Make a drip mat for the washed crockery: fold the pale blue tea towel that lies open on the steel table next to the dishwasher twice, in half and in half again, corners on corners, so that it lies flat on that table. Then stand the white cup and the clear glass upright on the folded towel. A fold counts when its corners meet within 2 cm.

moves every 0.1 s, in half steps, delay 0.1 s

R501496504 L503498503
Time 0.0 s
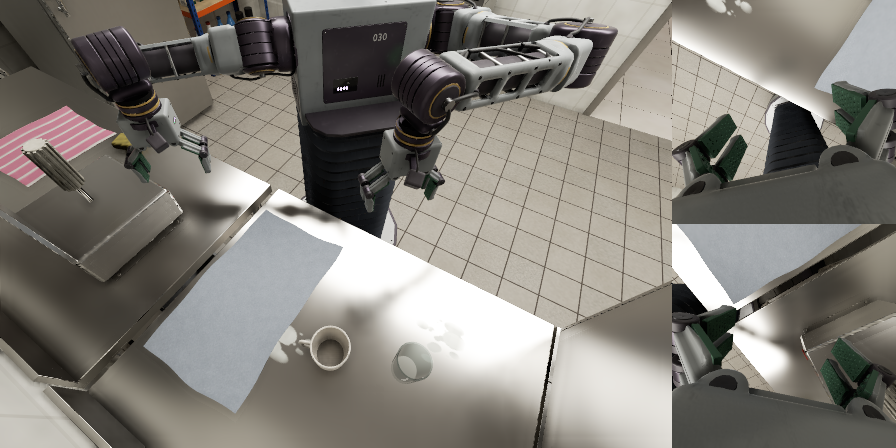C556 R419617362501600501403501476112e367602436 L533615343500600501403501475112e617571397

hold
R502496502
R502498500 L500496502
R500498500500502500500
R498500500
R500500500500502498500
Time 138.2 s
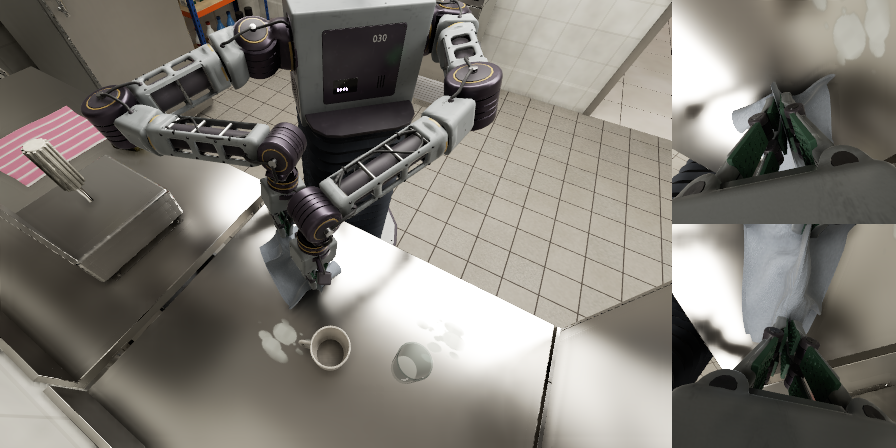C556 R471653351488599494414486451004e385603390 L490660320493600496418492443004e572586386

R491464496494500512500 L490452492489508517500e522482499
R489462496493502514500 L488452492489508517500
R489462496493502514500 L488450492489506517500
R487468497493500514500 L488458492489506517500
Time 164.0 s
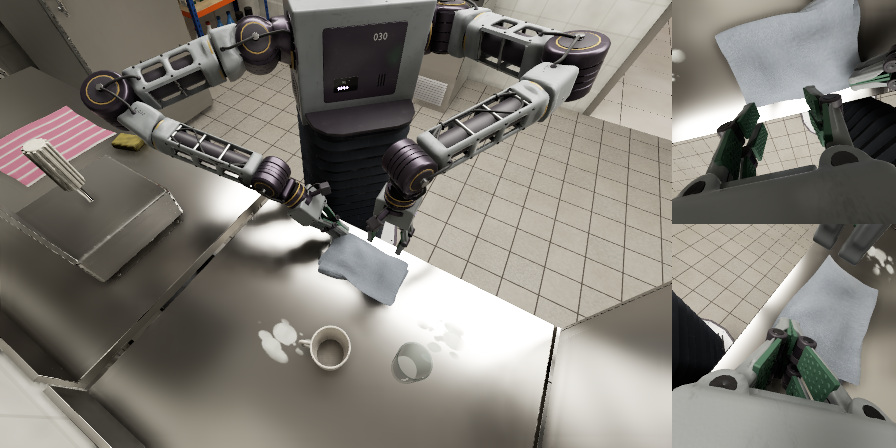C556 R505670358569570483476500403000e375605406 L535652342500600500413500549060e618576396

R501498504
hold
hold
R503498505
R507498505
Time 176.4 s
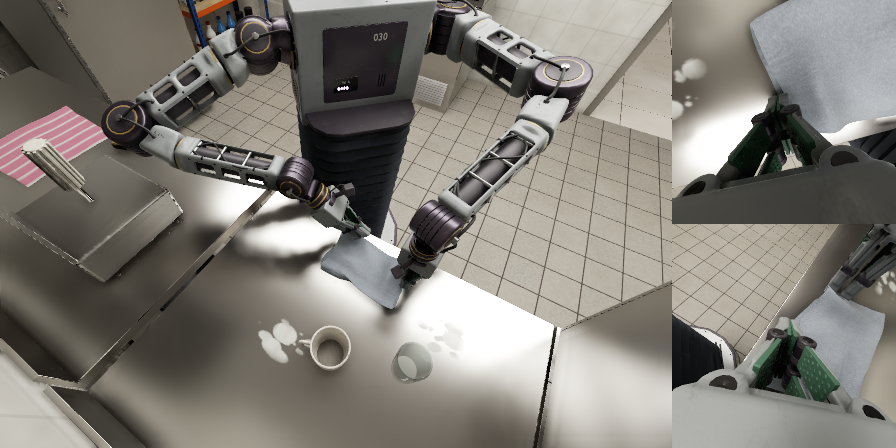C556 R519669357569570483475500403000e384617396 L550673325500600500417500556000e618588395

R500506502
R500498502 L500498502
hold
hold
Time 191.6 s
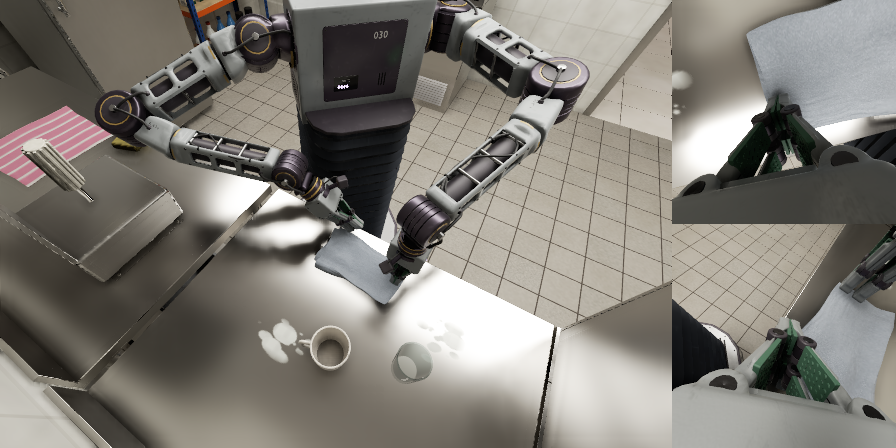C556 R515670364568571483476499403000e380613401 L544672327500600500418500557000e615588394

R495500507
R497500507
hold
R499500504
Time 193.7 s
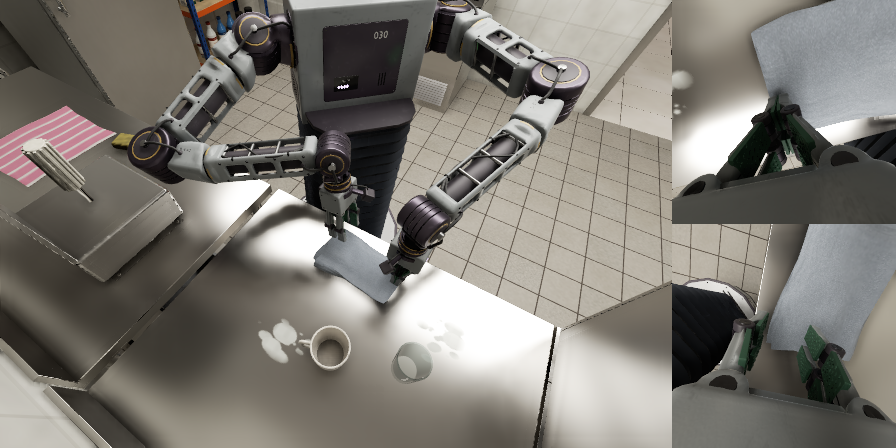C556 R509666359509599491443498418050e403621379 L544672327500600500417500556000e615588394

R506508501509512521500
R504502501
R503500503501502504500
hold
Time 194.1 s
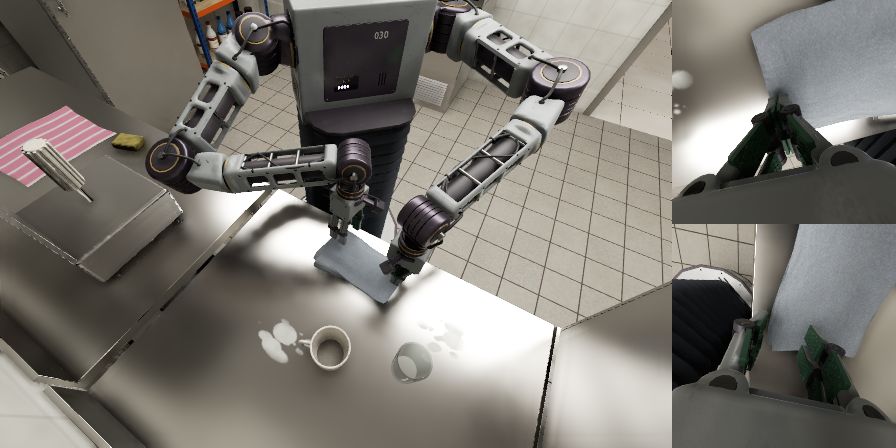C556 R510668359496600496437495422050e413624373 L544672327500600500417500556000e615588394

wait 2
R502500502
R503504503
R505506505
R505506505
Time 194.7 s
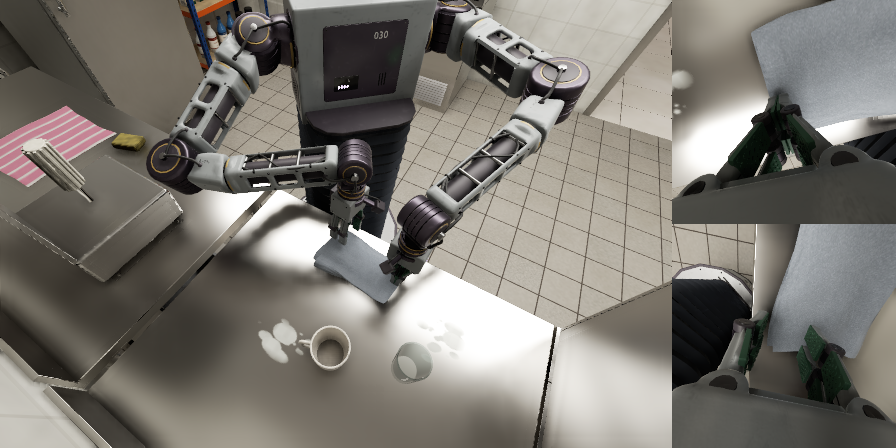C556 R510669359496600496437494422050e414624373 L544672327500600500417500556000e615588394

R503506503
R501508504
R500508502
R500508502
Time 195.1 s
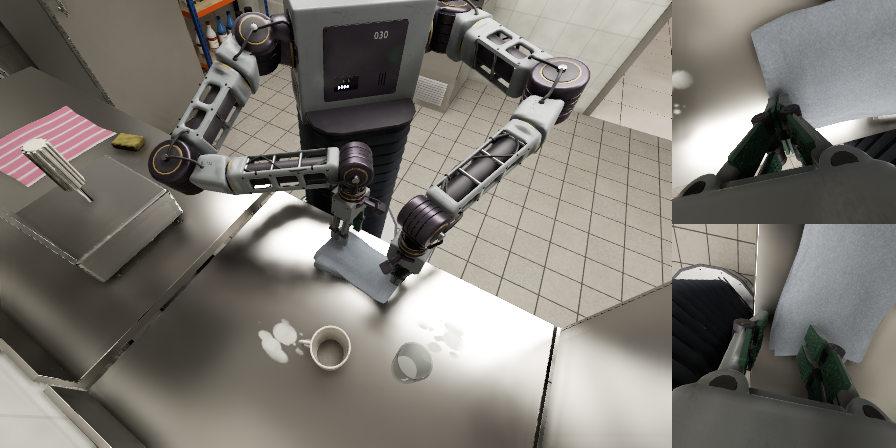C556 R511671359496600496437494422050e414625373 L544672327500600500417500556000e615588394

R500508502
R500510502
R500510502
R500496502
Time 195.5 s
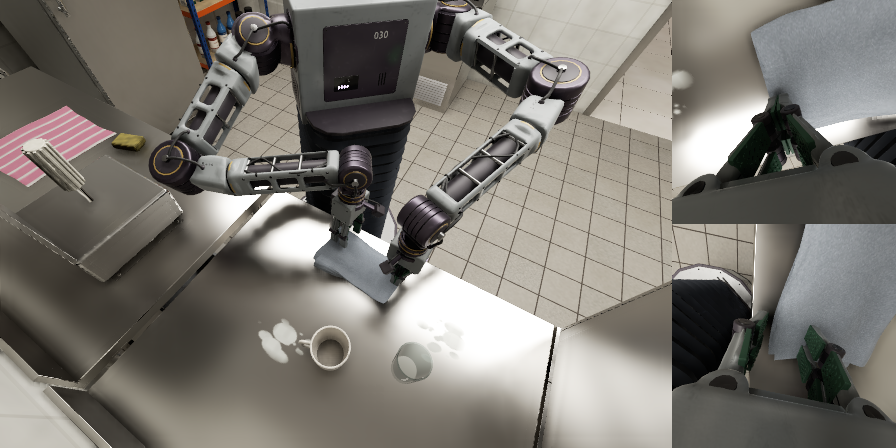C556 R511673359496600496437494422051e414626373 L544672327500600500417500556000e615588394

hold
hold
hold
R501498504
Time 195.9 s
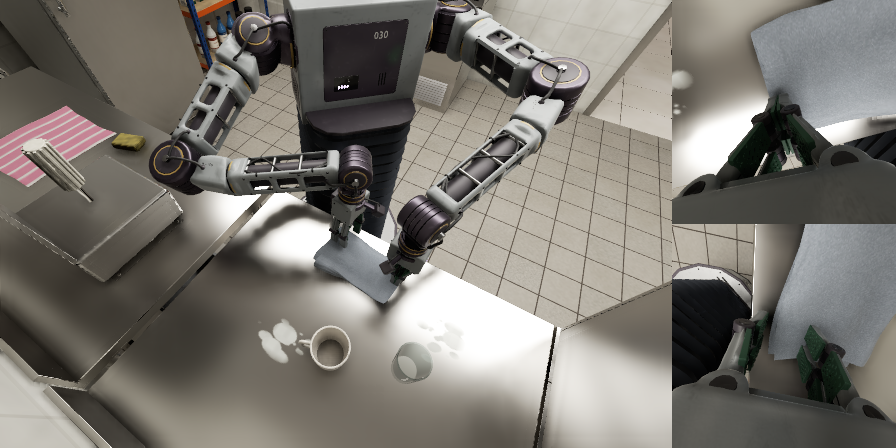C556 R511673359496600496437494422050e414626373 L544672327500600500417500556000e615588394

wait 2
R500502502
R500506502500500500492
R500504500
R497504497500500500485
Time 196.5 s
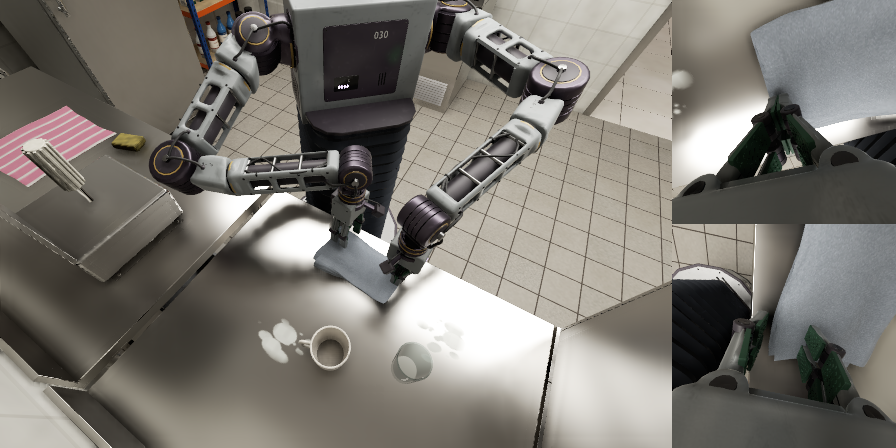C556 R511673359496600495437494422048e414626373 L544672327500600500417500556000e615588394

R495506495
R495506497502500500490
R495506495
R495506495502500500490
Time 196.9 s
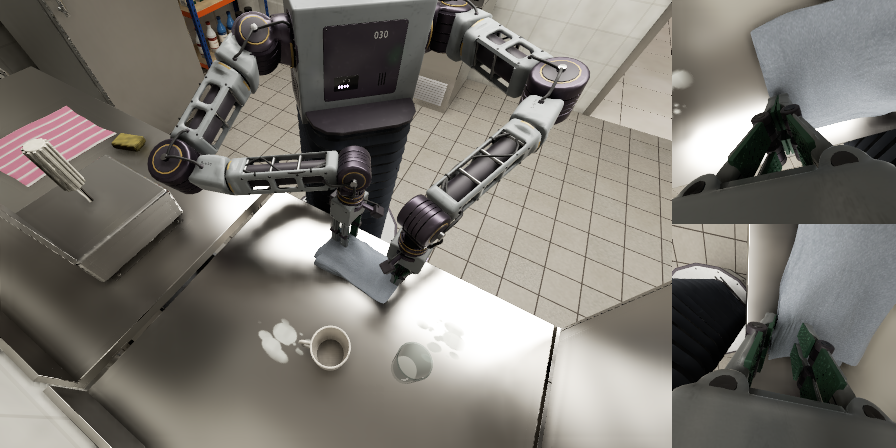C556 R510673358495600495438493422030e413625374 L544672327500600500417500556000e615588394

R495508495
R495508495502500498490
R493508495
R493508495500500500492
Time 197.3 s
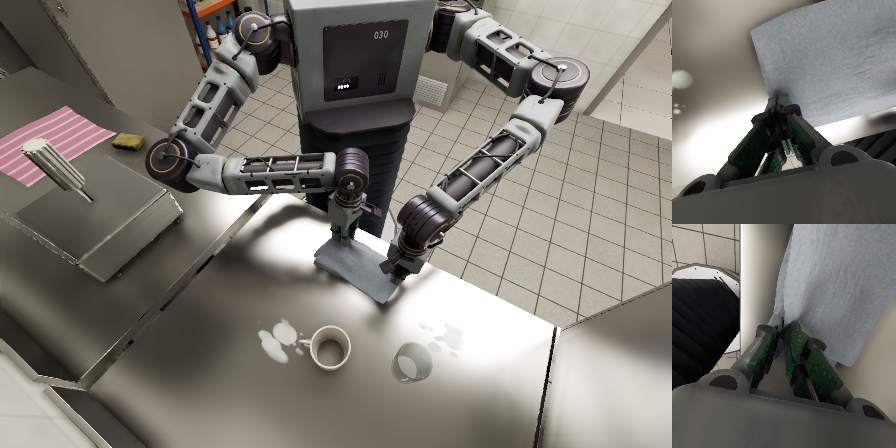C556 R509673356496600495438494422015e412625374 L544672327500600500417500556000e615588394

R492508494500500502493
R490508494502502502494
R493508495502502500494
R496508499500500500495
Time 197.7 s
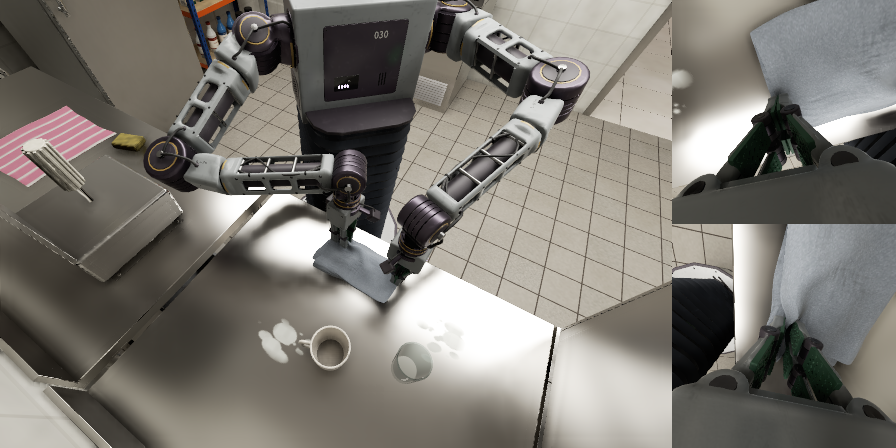C556 R507673355496600496437494422011e411624374 L544672327500600500417500556000e615588394

R496508501500500500495
R498508502502500502495
hold
R498508502
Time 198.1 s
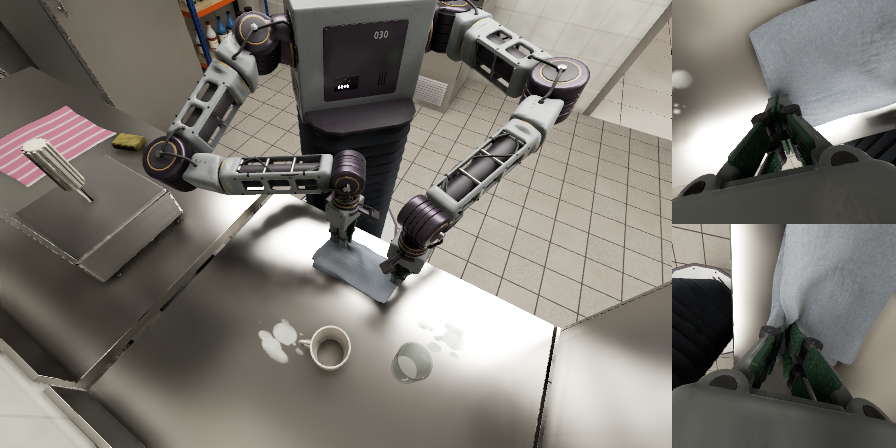C556 R507673355496600495438494422010e411624375 L544672327500600500417500556000e615588394

hold
hold
R498502500 L500482502
R496498501498500502500 L500466502
R496494501493500506500 L494454501498504502500
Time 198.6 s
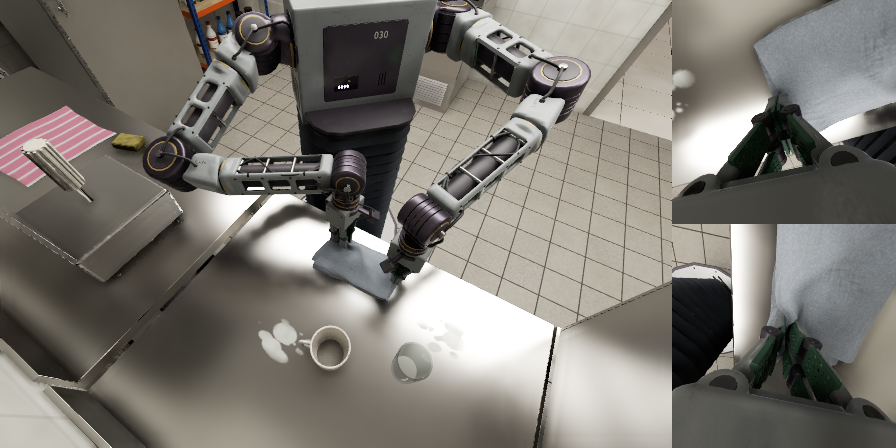C556 R507672355496600495438494422008e411624374 L544670327500600500417500556000e615588394

R498490500485502514500 L486450501499512506500
R500488502476502520500e535488476 L472460502499524513500
R503490503469500525500e543470464 L460474503498534519500
R505490503465500528500e551456456 L451484503497540523500
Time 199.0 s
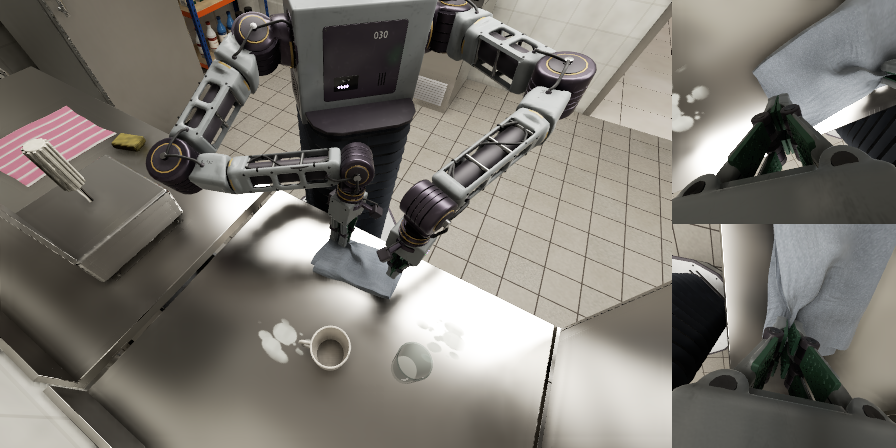C556 R507671355485597482439477424004e414623372 L539661327493600499426495567000e617585394

R505490503467500526500e556450457 L449486501495540524500
R503490503474500522500e552458466 L449484501495540524500
R501492504481500517500e539464475 L449484501497542523500
R500496502490500508500e522480487 L449484503497542523500
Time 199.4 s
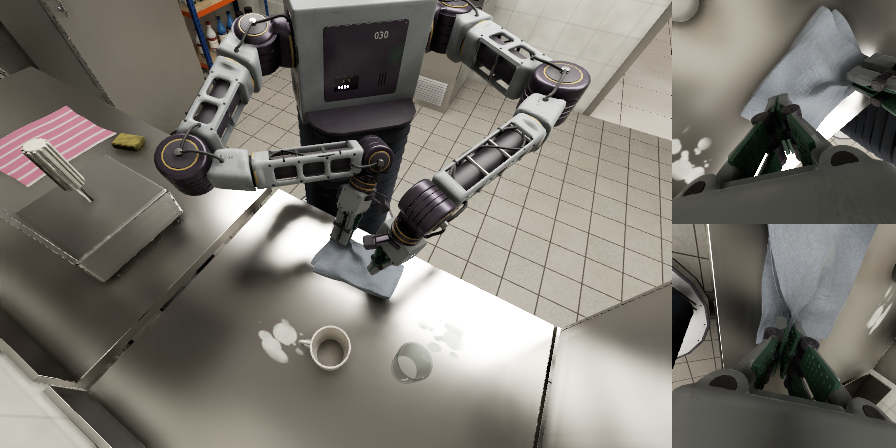C556 R507670355468587461446450432004e425613363 L528658327476597502451486586000e616590394

R500496502 L448486504496542526500
L448484504495540524500
L449484503495540524500
L449486503495542524500e462528488
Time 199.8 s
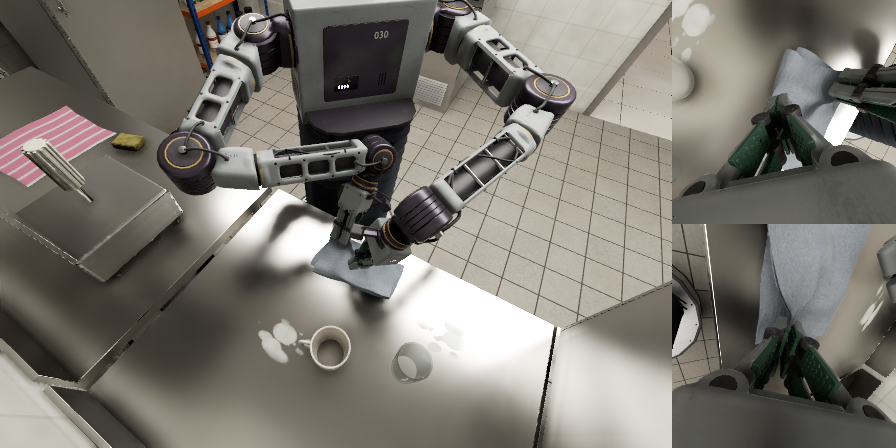C556 R507669355466585459447447434004e428611362 L517656327461592509483483597000e612596392

R500498502 L450488507497542523500e459526489
L453494517497542523500e464532494
L457502528495540524500e470532494
L457510538495540524500
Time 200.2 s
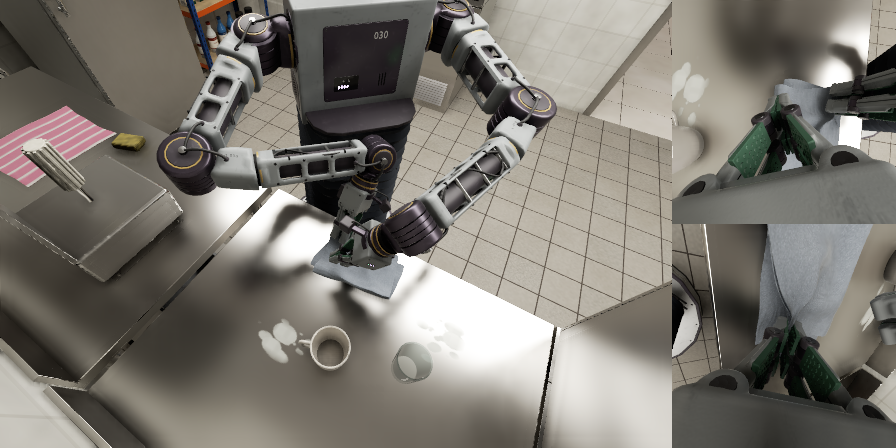C556 R507669355467585459447447434004e428611362 L506655329450584521517485597000e604601390

L459512544495542524500
L461514546497542523500
L463516543497540523500
L462520541497534521500
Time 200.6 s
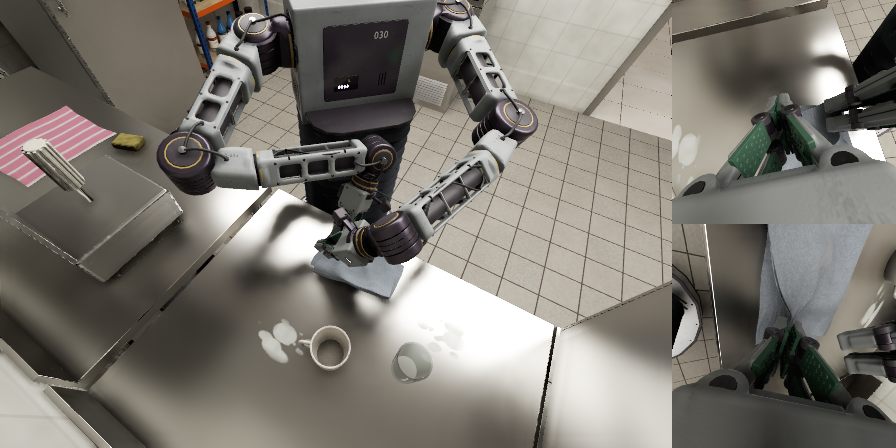C556 R507669355467585459447447434004e428611362 L497658338445575536548493588000e599609390

L467522536497526515500
L478522528498516509500
L487520515
L497512507e494500499
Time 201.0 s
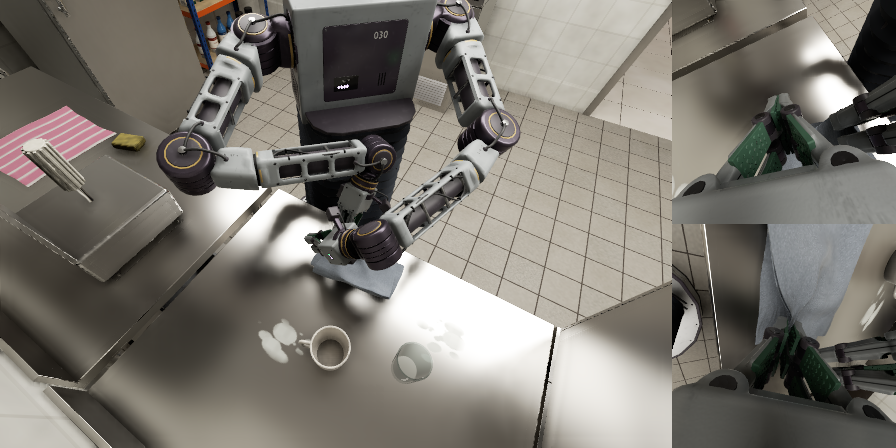C556 R507669355467585459447447434004e428611362 L490663344444571544562500578000e593616391

L501502504
hold
hold
hold
L503500503
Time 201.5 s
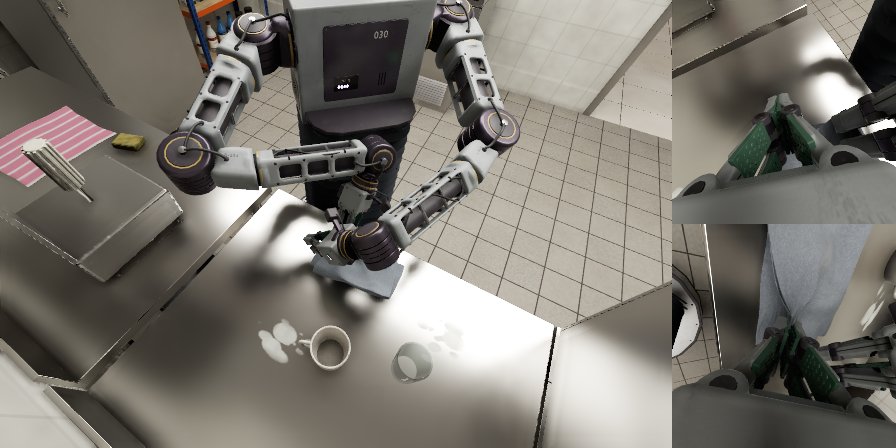C556 R507669355467585459447447434004e428611362 L490664344444571544562500579000e593616391

L505504503
L505506503
L502506502
L502506502
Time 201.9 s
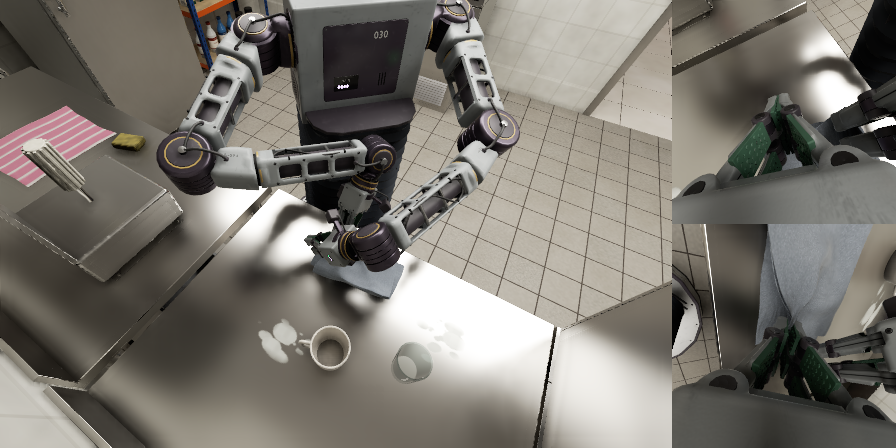C556 R507669355467585459447447434004e428611362 L491666344444571544562500579000e593616391

L503504503
L503504503
L503504503
L500504502
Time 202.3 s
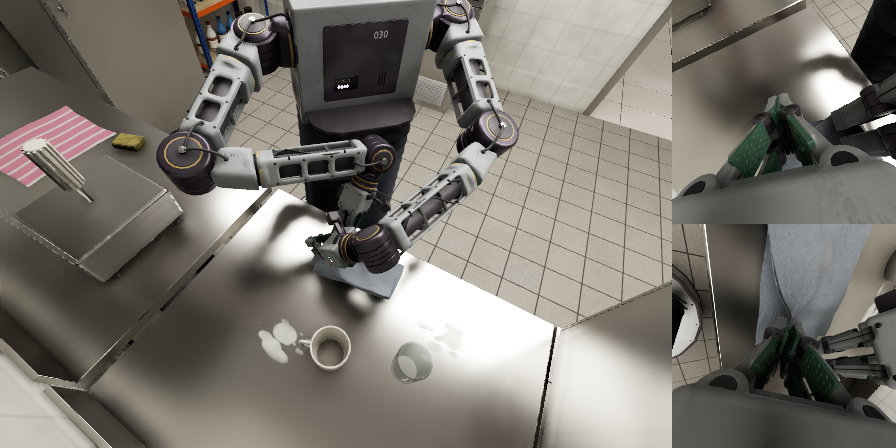C556 R507669355467585459447447434004e428611362 L491668344444571544562500579000e593617391

L500504502
L501504504
L503504503
L502504502
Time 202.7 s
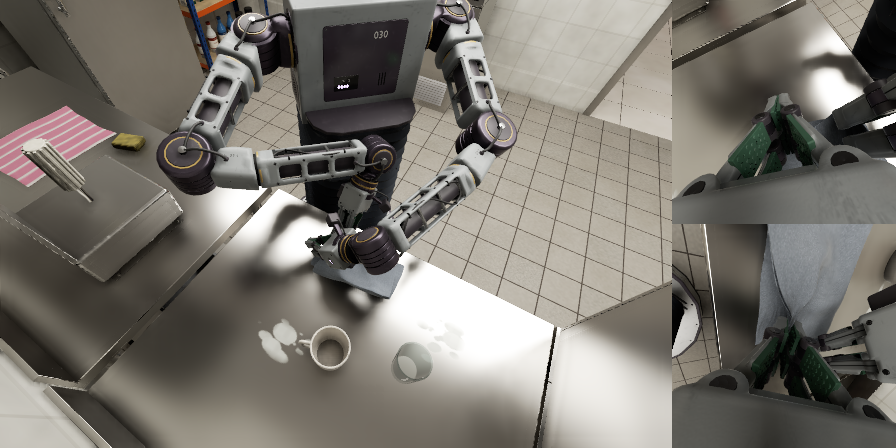C556 R507669355467585459447447434004e428611362 L491669345444571544562500579000e592618392

L502504502
L503496503
hold
L500498502
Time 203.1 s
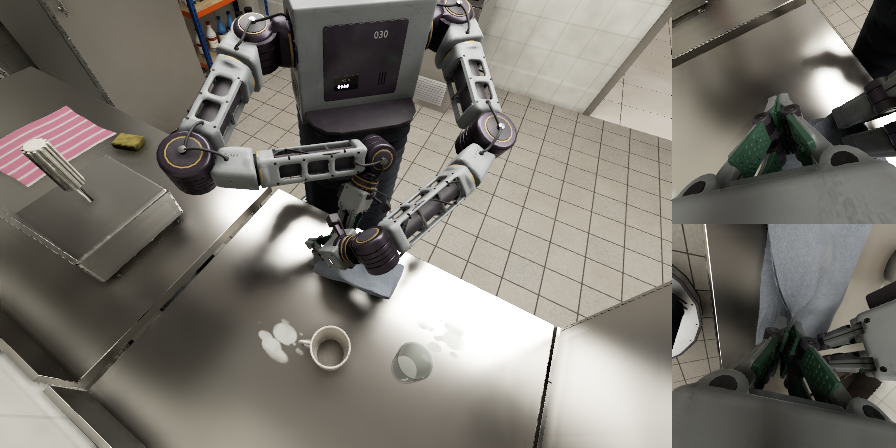C556 R507669355467585459447447434004e428611362 L491669345444571544562500579000e592618392

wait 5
L500500502
hold
hold
R502496502500500500516e503492497
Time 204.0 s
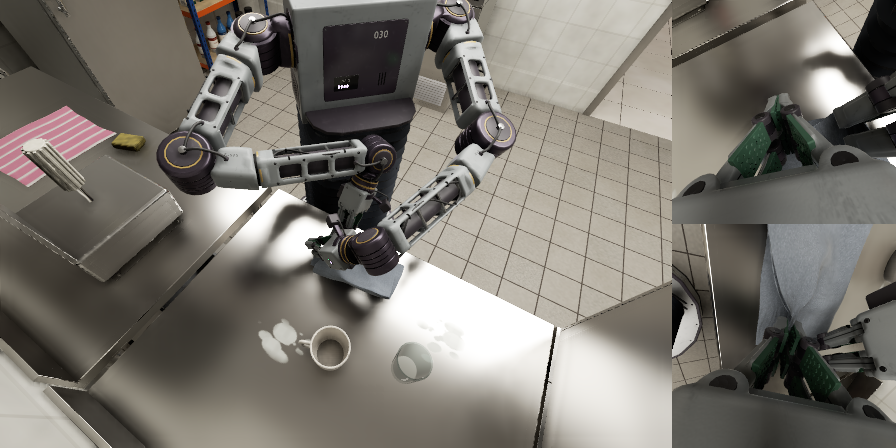C556 R507669355467585459447447434004e428611362 L491670344444571544562500579000e592618392

R503494503500500500518e503486495
R506490509e509484494
R509490514500500500509e512480491
R515492519e518474488
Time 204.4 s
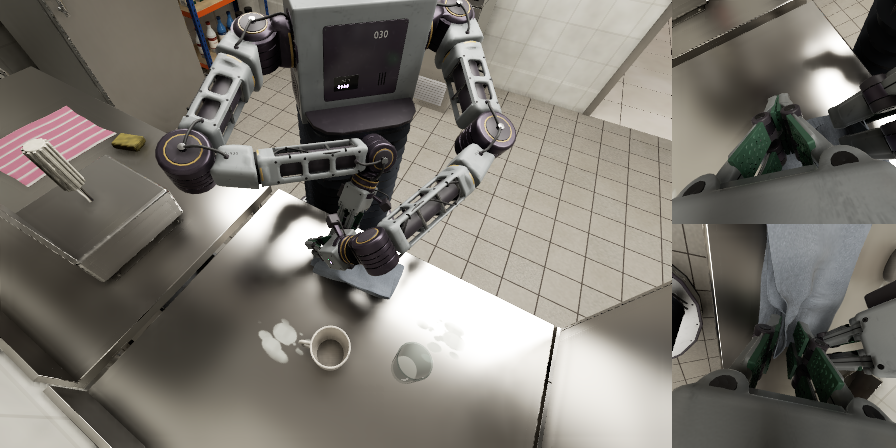C556 R507669355467585459447447434022e429608361 L491670344444571544562500579000e592618392

R518492525e526470486
R518492527e530470487
R518492527500498498495e524466488
R513490522500492492500e505462495
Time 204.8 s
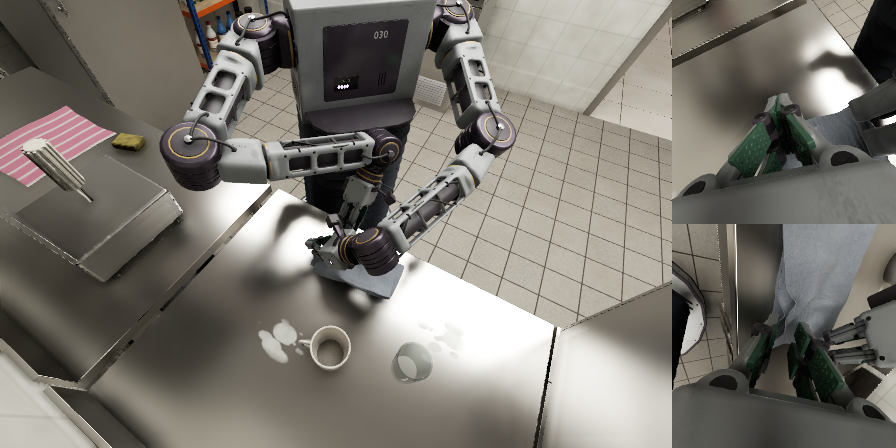C556 R510668360467585459447447434023e434602358 L491670344444571544562500579000e592618392

R505488515500486484489e474454502
R500486508503480475500e438468514 L501500504
R495484505503474469497e410482529
R493484504503470467500
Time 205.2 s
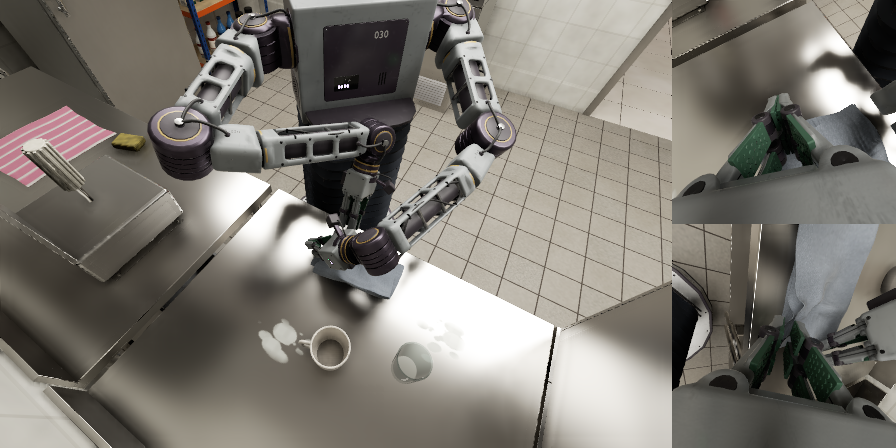C556 R512666363481588457448453429012e430594359 L491670344444571544562500579000e592618392

R492486502503470467500
R493492495503472467500
R494496493501472467500
R496500491501472469500
